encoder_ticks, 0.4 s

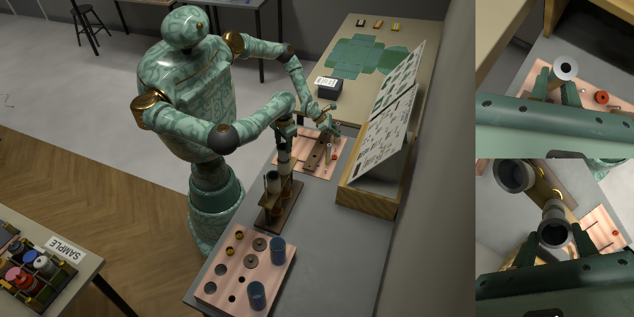R joints 95 4 -98 92 -119 98 -9, 403 48 319, -1 0 -100, -92 40 1, 55. L joints 44 60 -91 81 5 -41 122, 475 478 66, 65 26 -71, 37 -93 0, 20. Torso joints 399. Base. Camera 866 -772 1234, -46 53 -72, 82 56 -11
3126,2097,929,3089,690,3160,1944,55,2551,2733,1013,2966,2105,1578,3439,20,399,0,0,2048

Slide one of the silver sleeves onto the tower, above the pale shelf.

3119,2101,924,3092,685,3153,1947,45,2551,2732,1013,2964,2104,1579,3439,10,399,0,0,2048
